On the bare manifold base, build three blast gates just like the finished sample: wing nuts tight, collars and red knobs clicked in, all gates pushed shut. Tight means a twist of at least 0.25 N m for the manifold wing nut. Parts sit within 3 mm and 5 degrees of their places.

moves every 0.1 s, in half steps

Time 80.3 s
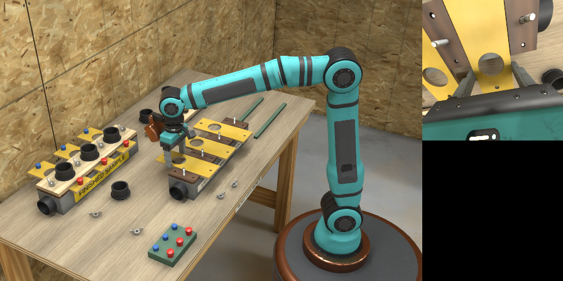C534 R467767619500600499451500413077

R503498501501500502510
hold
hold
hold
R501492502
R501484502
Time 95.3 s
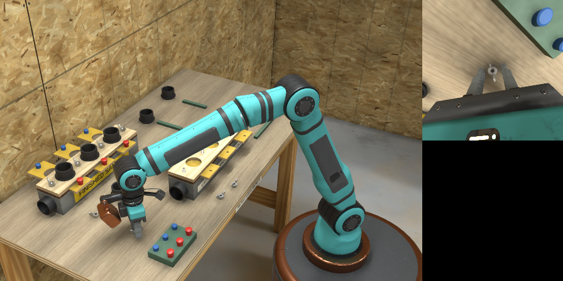C534 R440784546500600500536500407036

hold
hold
R502498501500500500464
hold
hold
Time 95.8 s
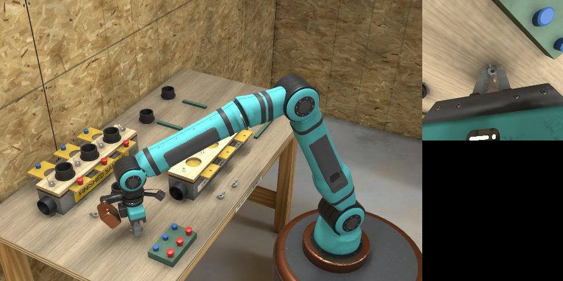C534 R440784546500600500536500407019

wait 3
R504488501
R505476504
R510452513
R518432524
R531414542
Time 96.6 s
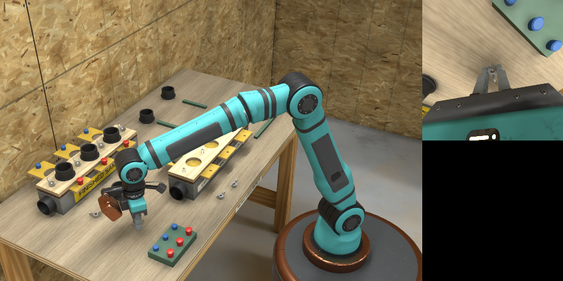C534 R441777548500600500536500407019

R542404557
R552402570
R558406576
R562416584
R566426590
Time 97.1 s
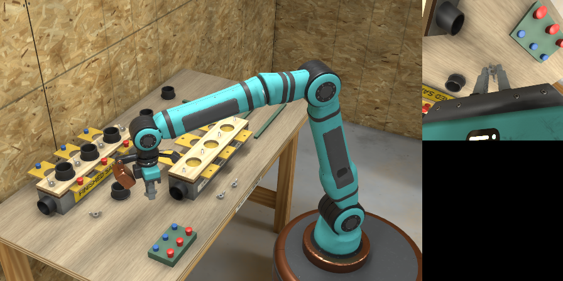C534 R452758563500600499536499407019

R570442596
R574458602
R577474605
R577488607
R571498598
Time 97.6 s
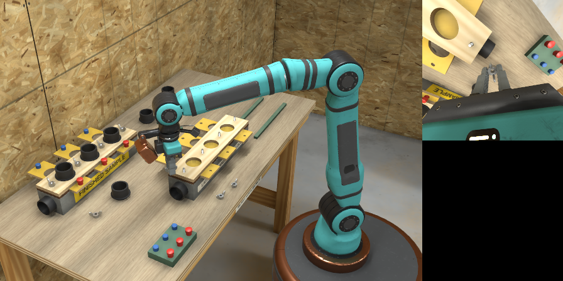C534 R467751585500600499536499407019

R563504587
R548510564
R532516545
R517514524
R508506512500498500500
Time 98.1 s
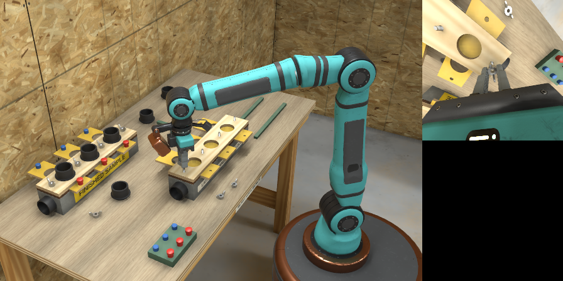C534 R475754596500600500536500407019

hold
hold
hold
R502504501
R502512501
R502518501
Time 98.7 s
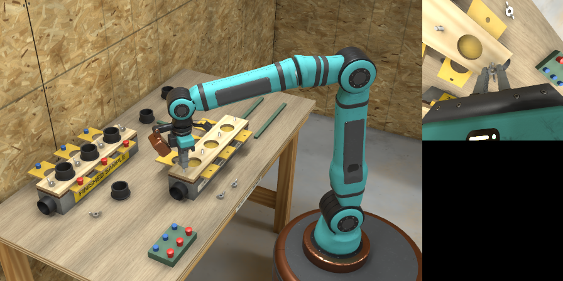C534 R475755596500600500537499407019

R502520501
R502518501
R502516501
R502512501
R504508501
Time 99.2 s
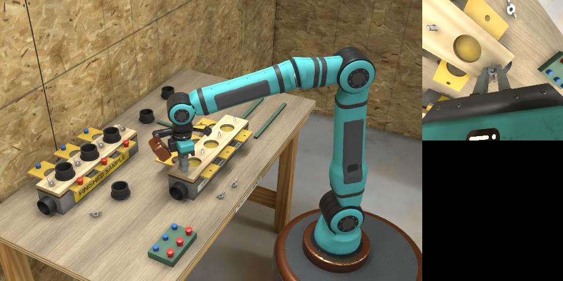C534 R475760596500600500537499407019

hold
hold
R502500501500544500500
R502500501500578500525
R502500501500578500500
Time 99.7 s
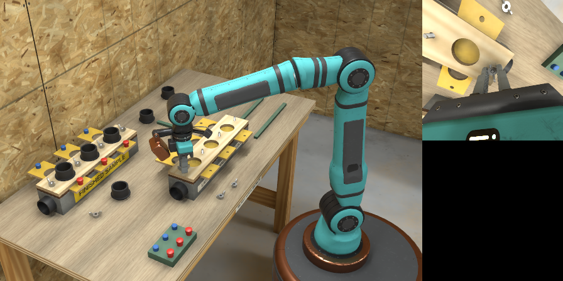C534 R475760596500600500519500402020

hold
R504498500500516500500
R500496502
R484496514
R466496528
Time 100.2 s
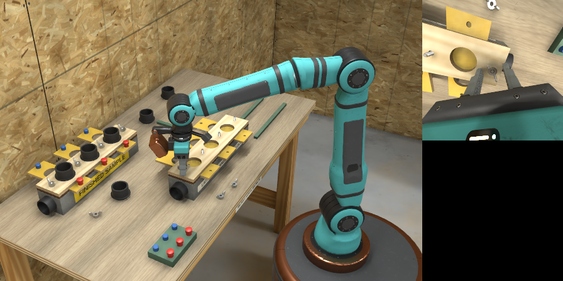C534 R475760596500600500499500400044

R466498546
R482498558
R526496556
R564494542502500502500
R578494507
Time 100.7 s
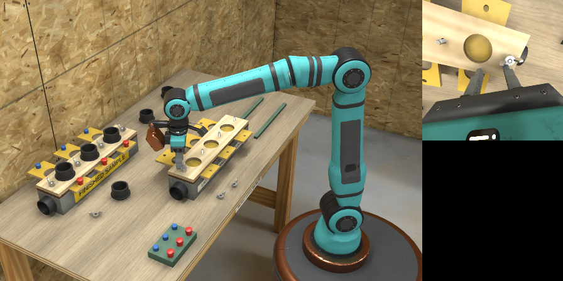C534 R473761606500600499499499400043

R572494471
R529498448
R491500444
R456500458
R432498481
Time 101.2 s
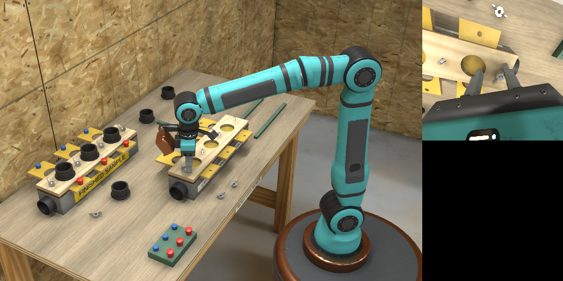C534 R479760599500600501499501400043

R432498513
R448498536
R484498554
R516496558
R550496544
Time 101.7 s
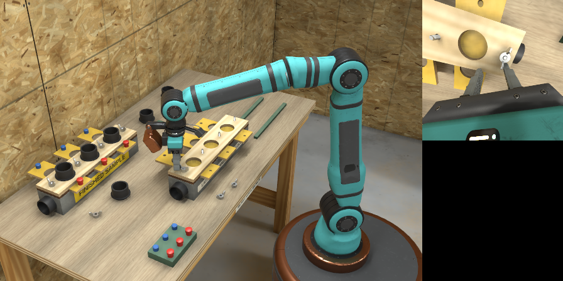C534 R470760605500600500500500400044

R572496522
R572496489
R556496463
R521498446
R490498444
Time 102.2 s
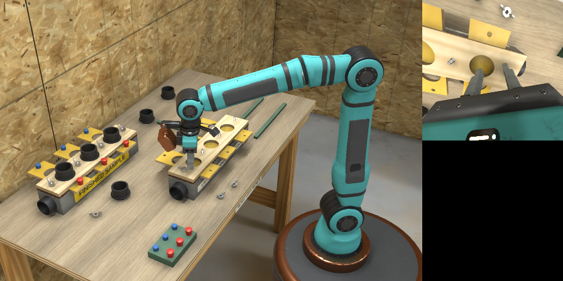C534 R481760603499600500499500400043

R456498458
R432498481
R432498513
R446498536
R482498554
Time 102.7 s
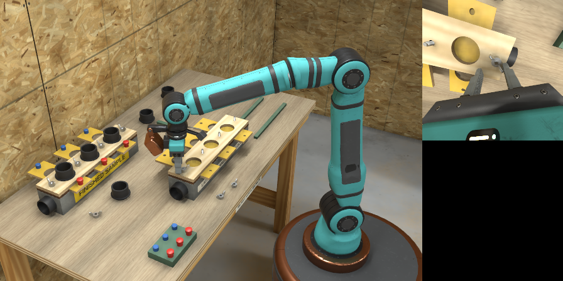C534 R470760600500600500500500400044

R516496558
R550496544
R572496522500498500500
R572496489
R558498464
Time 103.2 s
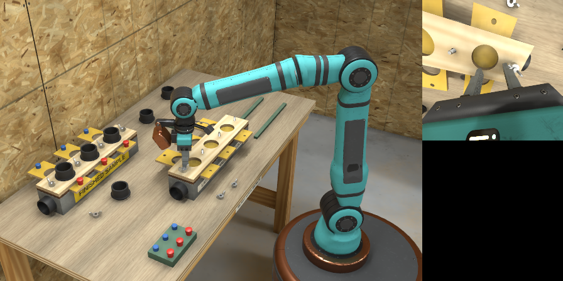C534 R478760607500600500500500400044

R524498448
R490498444
R454498458
R434498476
R444498492
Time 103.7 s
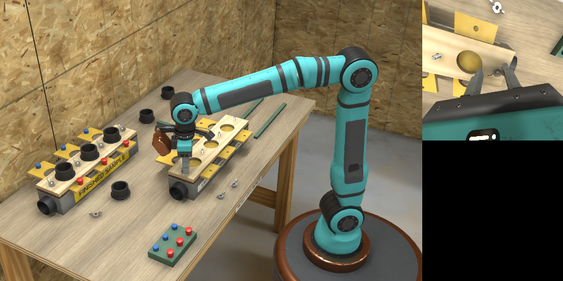C534 R476760598500600500501500400044

hold
R492498502
hold
hold
hold
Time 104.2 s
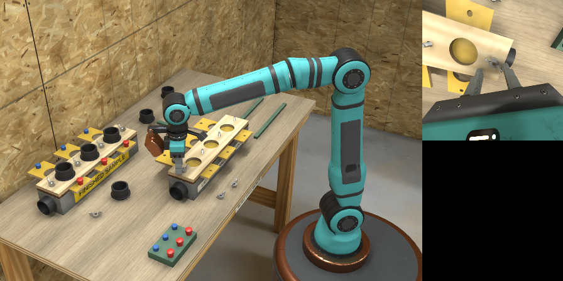C534 R471760598500600500501500400044

R490496520
R482496540
R492496556
R516498558
R550496542
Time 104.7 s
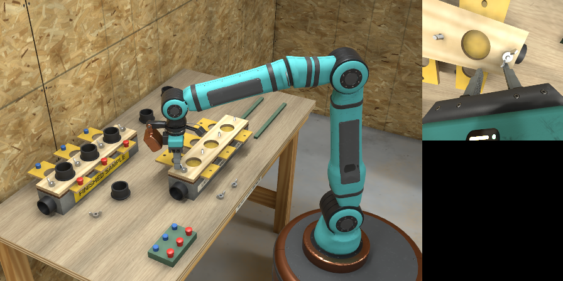C534 R471760606500600500500500400044

R572496520
R572496488
R558496464
R524498448
R492498444
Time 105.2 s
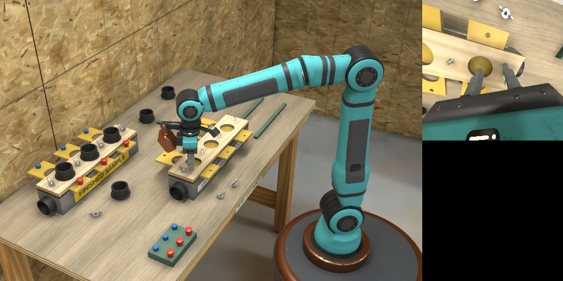C534 R481760602500600500500500400043

R460498458
R446500474
R464500486
R490502486
R510500488500500502460
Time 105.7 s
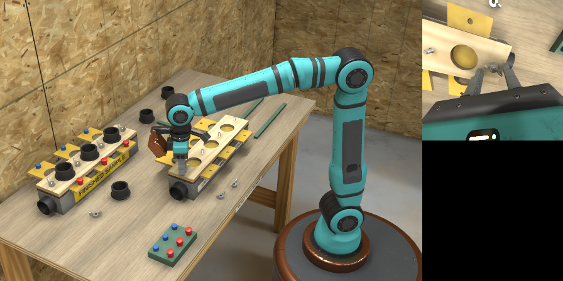C534 R475761597500600500500500400044

R512498494500500502460
R506498500500500500462
R502498500
hold
hold
R502498500500518500500
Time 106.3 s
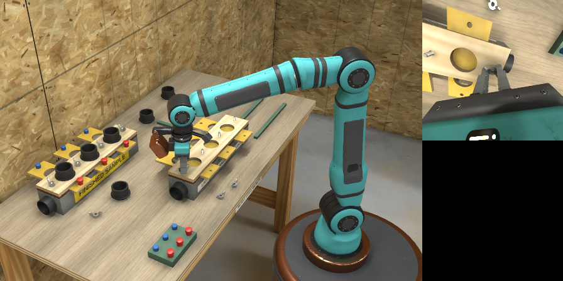C534 R475761596500600500500500400018

R502498500500548500500
R502498500500580500500
R502498500500602500500
R502498500500592500500
R502498499500560500500
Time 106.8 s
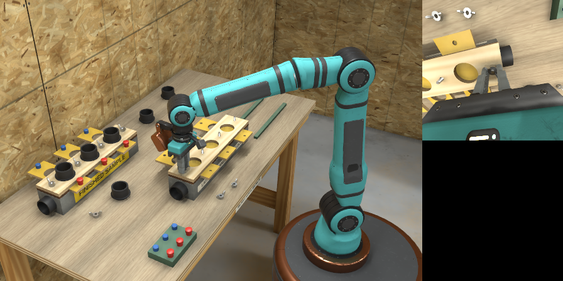C534 R475761596500600500448500415018

R502498499500528500500
hold
hold
hold
R502498499498504501527
hold
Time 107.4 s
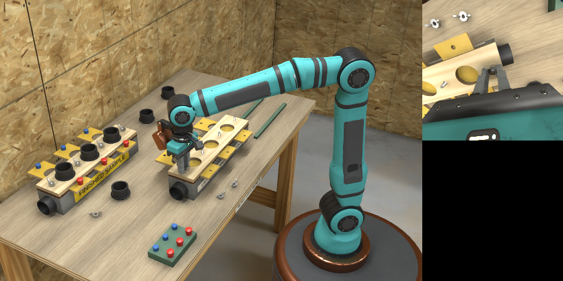C534 R475761596500600500442500418026

hold
hold
R502494503
R501486502500500500500
R500474500500498500500
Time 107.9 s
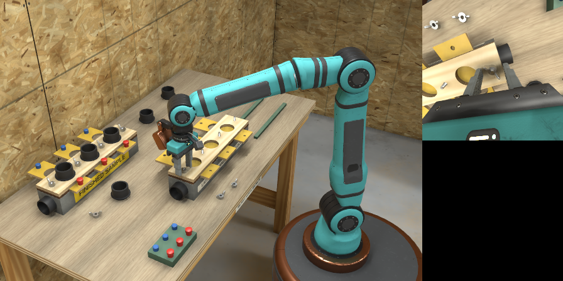C534 R475760596500600500441500419046

R485456493500492500500
R467442485500484500500
R437446473500472500500
R413460464500462500500
R396480456500456500500
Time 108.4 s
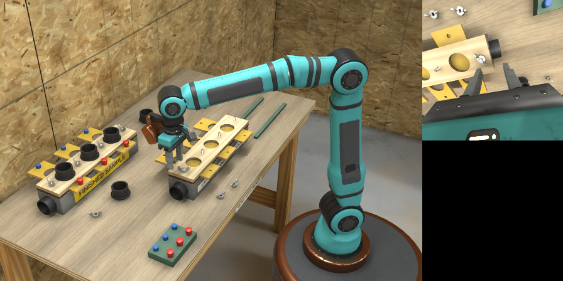C534 R466751592500600500453500412046

R389490453500452500490
R388496452500452500500
R389498453500450500500
R389504455498450501500
R388514454498450502500
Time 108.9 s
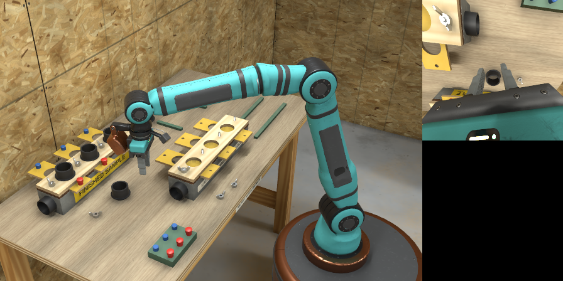C534 R442750582501600500487501401036

R389534454498452502500
R391554454500454502500
R397574456500456502500
R401586460500458502500
R405590462498458502500
